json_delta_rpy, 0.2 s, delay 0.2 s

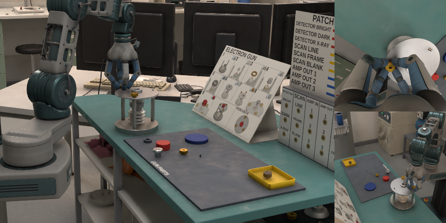R 364 433 156, 0 0 -100, 12 -99 0, 20, tips 0 -20 156, 20 0 156, 0 20 156, -19 0 156. Base. Camera 216 -1446 625, 16 94 -29, 99 -16 2

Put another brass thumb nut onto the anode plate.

{"arm": {"position": {"x": -0.4, "y": -0.4, "z": 0.0}, "rotation": {"roll": 0.0, "pitch": 0.0, "yaw": 11.0}, "grip": 0.18, "thumb": {"thumb_x": 0.0, "thumb_y": -4.2, "thumb_z": 0.0}, "index": {"index_x": 3.3, "index_y": 0.0, "index_z": 0.1}, "middle": {"middle_x": 0.0, "middle_y": 3.8, "middle_z": 0.6}, "ring": {"ring_x": -4.0, "ring_y": 0.0, "ring_z": 0.8}}}
